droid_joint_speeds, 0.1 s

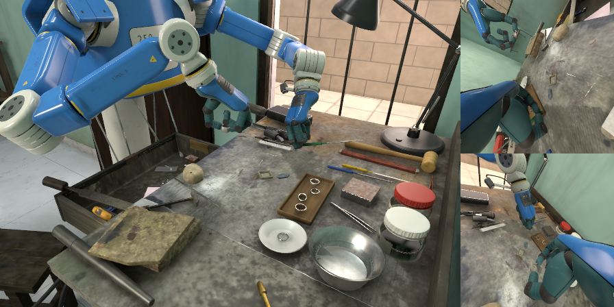R joints 39 49 -23 115 68 -88 25, 518 -143 910, -22 8 -97, 85 51 -15, 9, tips 18 28 107, 18 59 108, 6 45 65. L joints 53 43 -52 92 75 -52 -41, 620 40 825, 33 0 -94, -10 99 -4, 0, tips 18 -37 106, 19 -54 107, 6 -45 64. Torso joints 532. Base. Camera 924 -627 1208, -55 68 -49, 78 63 -1

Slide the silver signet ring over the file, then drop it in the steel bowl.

[0.61, -0.28, -0.06, -0.87, 0.35, -0.31, 0.04, 1.00, 0.000, 0.000, 0.000, 0.000, 0.000, 0.000, 0.000, 0.000, 0.000, -0.16, -0.02, -0.12, 0.64, -0.92, 0.23, 0.39, 1.00, 0.000, 0.000, 0.000, 0.000, 0.000, 0.000, 0.000, 0.000, 0.000, 0.000, 0.000, 0.000, 0.00]
